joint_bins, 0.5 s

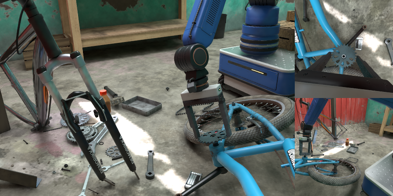R joints -31 66 74 27 43 -25, 989 461 190, -16 27 -95, 55 -77 -32, 105. Camera 1532 1148 691, -37 -84 -39, -91 42 -4

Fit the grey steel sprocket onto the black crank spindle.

128 130 127 129 127 128 189
